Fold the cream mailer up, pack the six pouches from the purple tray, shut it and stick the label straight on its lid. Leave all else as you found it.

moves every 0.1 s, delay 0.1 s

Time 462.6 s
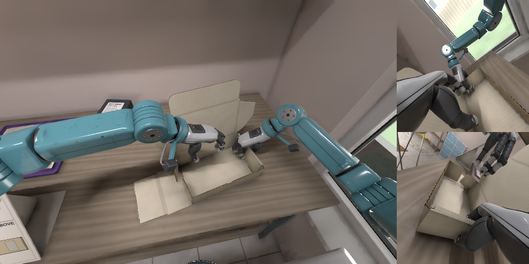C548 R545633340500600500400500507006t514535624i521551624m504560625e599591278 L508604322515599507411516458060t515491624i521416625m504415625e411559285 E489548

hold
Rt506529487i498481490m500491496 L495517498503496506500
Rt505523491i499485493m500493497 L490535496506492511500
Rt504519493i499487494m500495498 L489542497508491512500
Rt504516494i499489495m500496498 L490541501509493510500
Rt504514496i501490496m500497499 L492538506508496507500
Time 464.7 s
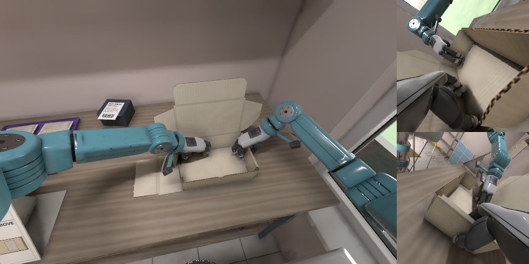C548 R545633340500600500400500493007t517533624i522553625m504558624e598590281 L498635344499596529404507472061t515492624i521416625m505416625e421561288 E489548

Lt501498500
hold
L499502500
L500498496m499500500
L501493491
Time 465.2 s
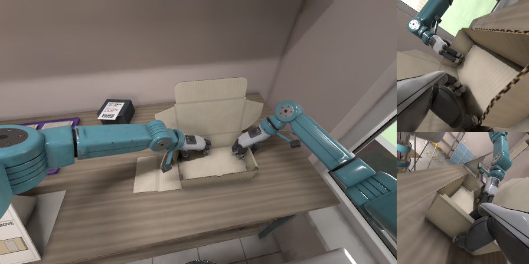C548 R545633340500600500400500492007t517533624i522553625m504558624e598590281 L498635344499596529404507474060t514491625i521416625m504415625e421559289 E489548

L502488489t501500500
L501488489t500501500m501501500
Rt498508497 L501493493500500500500
hold
hold
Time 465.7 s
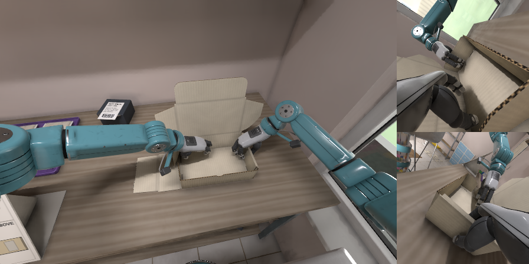C548 R545633340500600500400500492007t517533624i522552625m504558624e598590281 L498630340500596529404508474060t515490625i521416625m504415625e417558288 E489548

hold
Le499506498
Le497518493
L500500500e496527489
Le497531487
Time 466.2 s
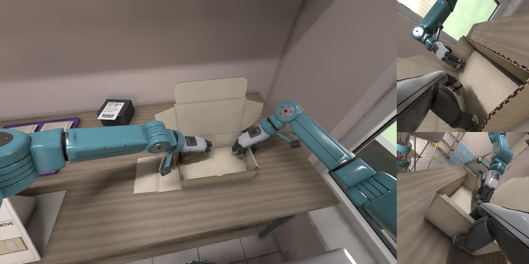C548 R545633340500600500400500493007t516533624i522552625m504558624e598590281 L498630340500596529404508474060t515491625i521416625m504416625e417561287 E489548

Le500531487
R500500500 Le503531486
Le505530485
Le508529485
Le511528484
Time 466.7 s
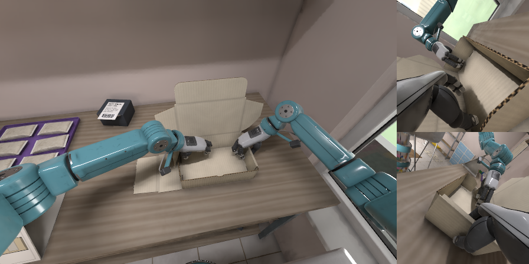C548 R545633340500600500400500492007t516533624i522552625m504558624e598590281 L498630340500596529404508474060t515491625i521416625m504416625e417577279 E489548

Le514527484
L500500500e517526484
Le515521486
hold
hold
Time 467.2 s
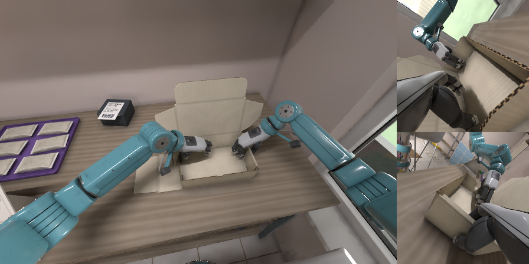C548 R545633340500600500400500493007t516533624i522552625m504558624e598590281 L498630340500596529404508474060t515491625i521416625m504416625e424591271 E489548

L500500500
hold
hold
L501491496
L502476489499499499500
L504466487496495497500
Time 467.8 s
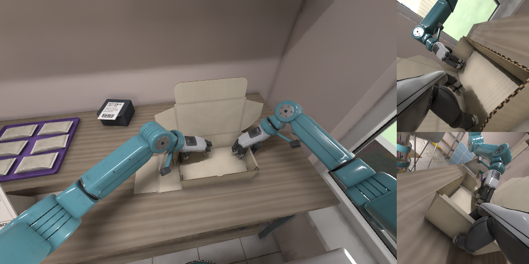C548 R545633340500600500400500492007t516533624i522552625m504558624e598590281 L498629339499596529404508474060t515491625i521416625m504416625e425591271 E489548

Rt498509498i499493497 L505463488492490495500
L504467491489488492500
L501474493488489490500
L499484495491492492500
hold
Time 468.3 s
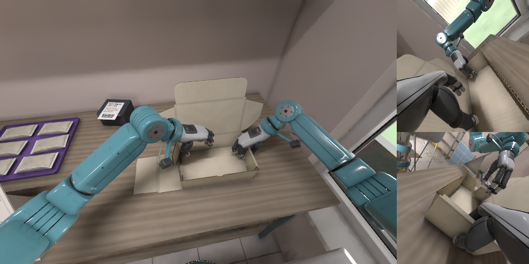C548 R545633340500600500400500492007t516533624i521552625m504558624e598590281 L500612333507599515411513457060t515491625i521416625m504416625e424590272 E489548

hold
hold
L500499500499500499500t500501500m500499500
L496496498496497494500t500506500i500494500m500494500
L492494496492493488500t500512500i500488500m500488500
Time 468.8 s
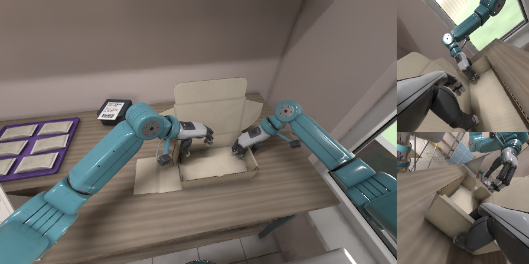C548 R545633340500600500400500492007t516533624i521552625m504558624e598590281 L500610332511599511413515453061t515491625i521415625m504415625e423590272 E489548

L489496494491492485500t500516500i500484500m500484500e487508486
L488498494491493485500t500517498i500488500m500483499
L487499495490493485500t500517494i500484495m500483496
L488499495490493484500t500516492i500483491m500483492
L488499495491493484500t500517490i500482488m500486491
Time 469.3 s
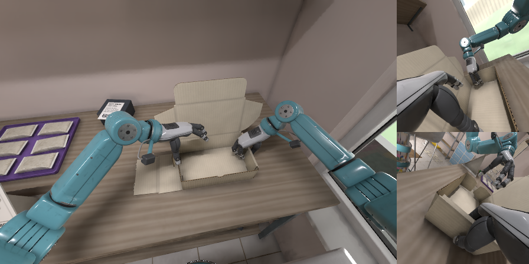C548 R545633340500600500400500492007t516533624i521552625m504558624e598590281 L495608329537593497426527438096t515515622i521393623m504391623e418594265 E489548

L487500495491493485500t497518488i500483488m500483488
L488501495491493485500t500513490i500487490m500487490
L489502495491493484500m500491493
L490503495490493484500t501503496i500496497
L491504495490493485500
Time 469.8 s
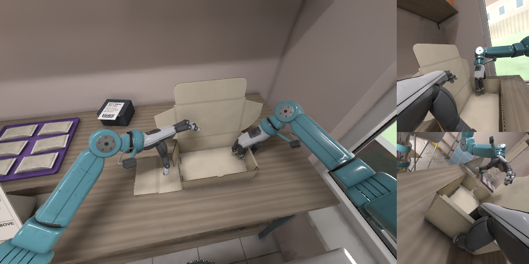C548 R545633340500600500400500492007t516533624i521552625m504558624e598590281 L490607325563577489445534424096t515535608i521371608m504371609e414601254 E489548

L492505496491493485500t500501499
L492505496491493485500
L493506496491493484500
L494507496491493484500
L495508497491493485500
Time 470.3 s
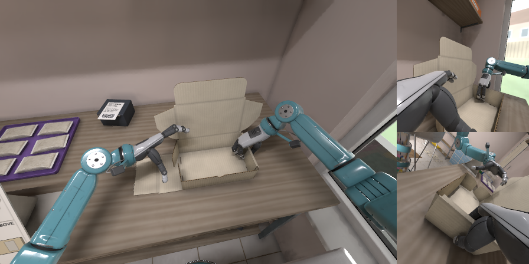C548 R545633340500600500400500492007t516533624i521552625m504558624e598590281 L486609323584553487466533412096t515536607i521370607m504370608e415606243 E489548

L495509497491494485500
L495509496491494484500
L496509496491493484500
L497509496490493485500
L497509497491494486500e509506485
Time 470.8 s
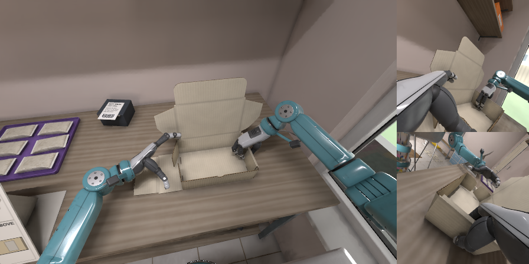C548 R545633340500600500400500492007t515533624i521552625m504558624e598590281 L484613322596525492486523404096t515536607i521370607m504370608e421611233 E489548

L498506498495496491500e504503491
L499502499498498497500
hold
hold
Rt499506498i499494497 L505506498500497500500
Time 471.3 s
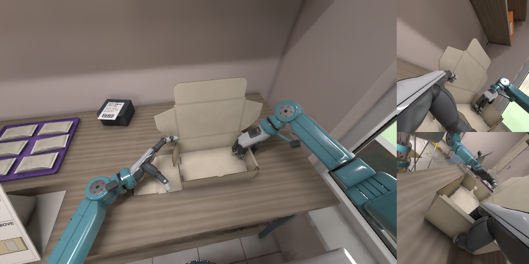C548 R545633340500600500400500492007t515533624i521552625m504558624e598590281 L483614321599514495493518402096t515536607i521370607m504370608e423612229 E489548

Rt500502499i500498499 L509512496500494500500
Rt500499500i500501500m500501500 L509512495500494500500
Rt500499500i500501500m500502500 L506511497500495500500e504501491
Rt500498500i500502500m500503500 L504510498500495500500e500500493
Rm500501500 L504509497500495500500e501501491
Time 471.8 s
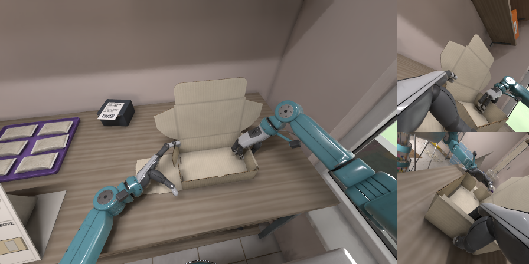C548 R545633340500600500400500492011t515531624i521555625m504560624e598590281 L487620320599514504502518402096t515536607i521370607m504370608e427614224 E489548

Rm500499500 L506507496500494500500e503502489
L506506497500493500500e505502488
L507505499500492500500e506501489
L506504500499492500500m497500501e506501491
L504503501499494500500m496501501e504500495
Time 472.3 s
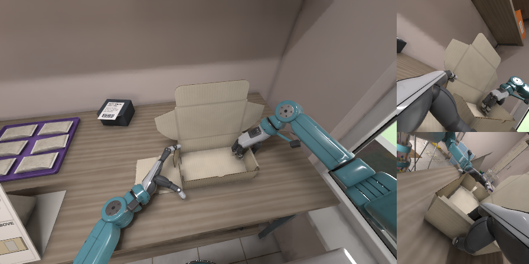C548 R545633340500600500400500492013t515530624i521557625m504559624e598590281 L490622319598514517514519403096t515536606i521370607m507369608e428614219 E489548

Ri500498499
Lm495502501
hold
Lt500497502i500504503m496504503
L499503501t500492507i500510508m497509507
L498503501t500488509i500513510m497513510e493499504
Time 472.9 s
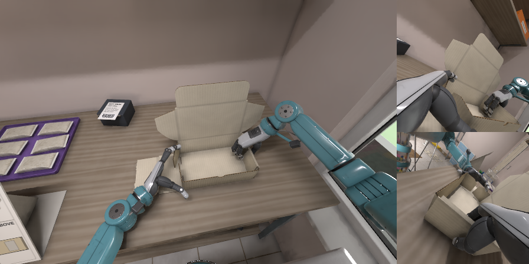C548 R545633340500600500400500492013t515530624i522556625m504559624e598590281 L490623319597514521518519403096t515536607i521371608m507370609e430614218 E489548

Ri500498499 L497503502t500490508i500512509m497512509e489499505
L496503502t500492505i500511507m497513508e490499505
Ri500498500 L496502502498501499500t500495503i500506504m496506504e494499504
L497502502t500496502i500504502m496506503
L497502502t500496502i500502501m496506503
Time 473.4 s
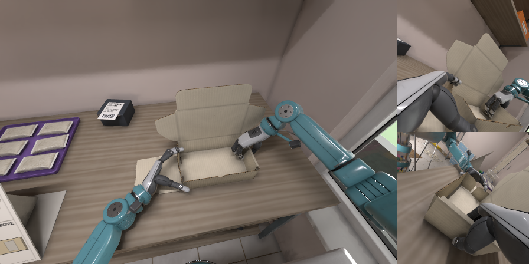C548 R545633340500600500400500492013t515530624i522556625m504559624e598590281 L489622320597514520517519403096t515522617i521388621m508383620e426614219 E489548

Ri499497499 L497502503t500498502i500502501m496502501
L498502503t500492502i500511504m496508502
L499502502t501477505i499520505m496514503
L500502503t501471505i499524505m496515503
L501502503t501482503i500513503m497510502
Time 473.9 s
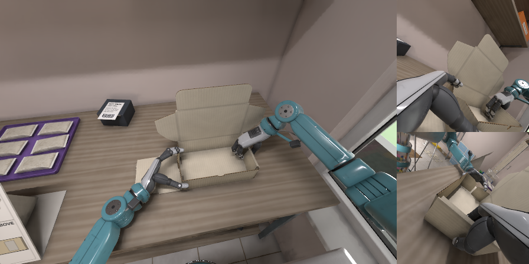C548 R545633340500600500400500492012t515530624i521555625m504559624e598590281 L488622321597514520517519403096t515512621i521400625m508390622e426614220 E489548

Ri500499500 Lt500491502i500506502m497509503
Lt501498501i500499500m497508502
L500501501499500499500t500497502i500505498m497512501
Rt500502500i501500500 Lt500500502i500503498m497509500
Rt501503500 Lt500501501i501500498
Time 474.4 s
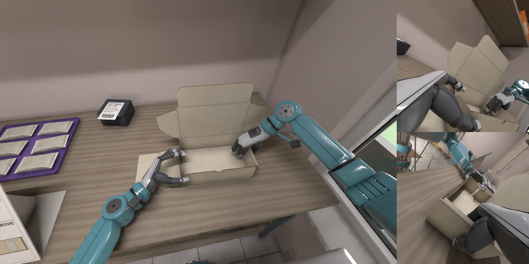C548 R545633340500600500400500492013t515529624i521554625m504559624e598590281 L488622322597514520517519403075t515499625i520414627m506404625e426614221 E489548

hold
Rt501503499i500500499 Lt500502499
Rt501503499 Lt500502499i500498500
Lt500502499
Rt500504499
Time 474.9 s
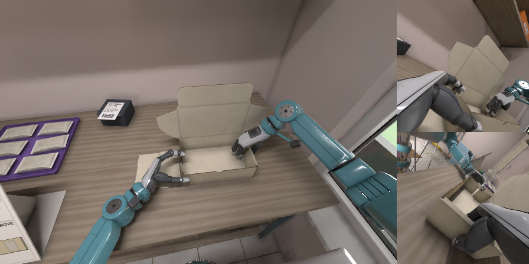C548 R545633340500600500400500492013t516529624i522555625m504559624e598590281 L488622322597513520517518403075t515501625i521414625m505409625e426614221 E489548

Lt500501500
Ri499499500
L500501500
hold
hold
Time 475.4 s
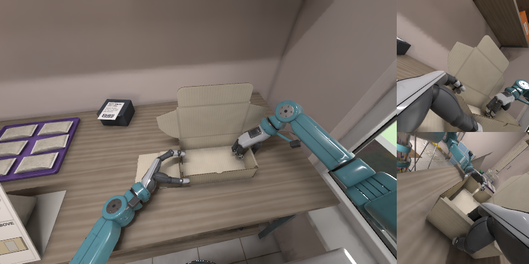C548 R545633340500600500400500492013t515530624i521556625m504559624e598590281 L488622322597513520517518403078t515504625i521413626m505409625e426614221 E489548

Rt500502500i500501501m500498502
Rt500501500
Ri500501500m500497501
Rm500495500
Rt500509498i500494498m500497499
Rt502524492i499485494m500494496
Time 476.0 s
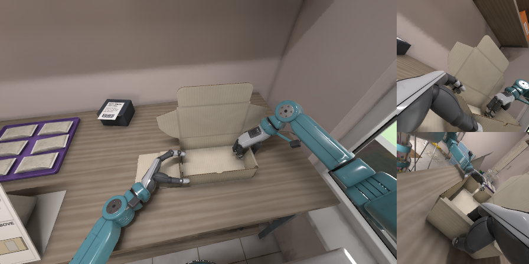C548 R545633340500600500400500492013t515529625i521557626m504557626e598590281 L488622322597513520517518403078t515504625i521413626m505409625e426614221 E489548

Rt504536484i498477490m500490494
Rt505535482i498477488m501489494 Lt500512496i500477496m500480498
Ri498477488
Rt504534483i497476487m501489494 Lt500500499i500495500m500497500
Lt500498502i500502502m499502501
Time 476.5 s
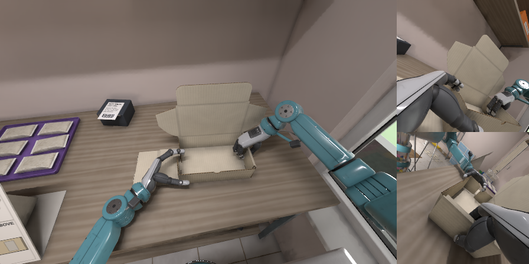C548 R545633340500600500400500492003t516535623i521553625m505554624e598590281 L488622322597513520517518403096t515512623i521396623m505395625e426614221 E489548

Lt500502500i500498500m499497500
Lt500507497i500492497m500491498
Lm500491497
Lm500494497
Lm499496498
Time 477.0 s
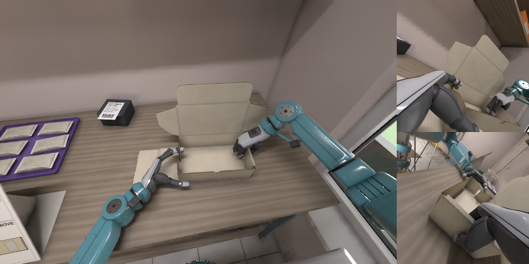C548 R545633340500600500400500493003t516535623i522553625m505554624e598590281 L488622322597513520517518403096t515515621i521391622m505390624e426614221 E489548

Lt500501500
hold
Lm499499500
L500499500
L500488499m499500501
L500475498
